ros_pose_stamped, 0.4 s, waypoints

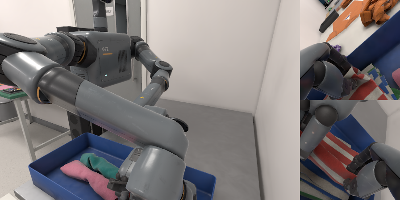R 581 -355 871, 13 -5 -99, -2 100 -5, 0, tips 18 42 122, 25 59 125, 6 59 125, -13 54 121. L 456 -362 875, 8 -17 -98, 0 99 -17, 1, tips 17 -42 122, 25 -60 125, 6 -59 125, -13 -55 121. Base. Camera 661 -621 1260, -46 83 -32, 87 49 0
right_pose: {position: {x: 0.5811, y: -0.3548, z: 0.8709}, orientation: {x: -0.012, y: 0.997, z: -0.025, w: 0.066}}
right_gripper: {position: 0.0004}
right_thumb: {thumb_x: 0.0179, thumb_y: 0.0422, thumb_z: 0.1219}
right_index: {index_x: 0.0246, index_y: 0.0595, index_z: 0.1249}
right_middle: {middle_x: 0.0056, middle_y: 0.0586, middle_z: 0.1247}
right_ring: {ring_x: -0.0132, ring_y: 0.0538, ring_z: 0.1211}
left_pose: {position: {x: 0.4562, y: -0.3622, z: 0.8747}, orientation: {x: -0.003, y: 0.995, z: -0.086, w: 0.041}}
left_gripper: {position: 0.0008}
left_thumb: {thumb_x: 0.0172, thumb_y: -0.0422, thumb_z: 0.1216}
left_index: {index_x: 0.0246, index_y: -0.0597, index_z: 0.1249}
left_middle: {middle_x: 0.0056, middle_y: -0.0593, middle_z: 0.1248}
left_ring: {ring_x: -0.0133, ring_y: -0.0549, ring_z: 0.1214}
base: {forward: 0.0000, left: 0.0000, turn_left: 0.000}

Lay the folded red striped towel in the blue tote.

right_pose: {position: {x: 0.5830, y: -0.3583, z: 0.8669}, orientation: {x: -0.012, y: 0.997, z: -0.028, w: 0.068}}
right_gripper: {position: 0.0000}
right_thumb: {thumb_x: 0.0200, thumb_y: 0.0620, thumb_z: 0.1131}
right_index: {index_x: 0.0236, index_y: 0.0442, index_z: 0.1191}
right_middle: {middle_x: 0.0056, middle_y: 0.0512, middle_z: 0.1216}
right_ring: {ring_x: -0.0133, ring_y: 0.0534, ring_z: 0.1213}
left_pose: {position: {x: 0.4537, y: -0.3659, z: 0.8707}, orientation: {x: -0.003, y: 0.995, z: -0.088, w: 0.041}}
left_gripper: {position: 0.0000}
left_thumb: {thumb_x: 0.0193, thumb_y: -0.0612, thumb_z: 0.1135}
left_index: {index_x: 0.0236, index_y: -0.0437, index_z: 0.1188}
left_middle: {middle_x: 0.0056, middle_y: -0.0515, middle_z: 0.1213}
left_ring: {ring_x: -0.0134, ring_y: -0.0540, ring_z: 0.1204}
base: {forward: 0.0003, left: 0.0000, turn_left: -0.001}
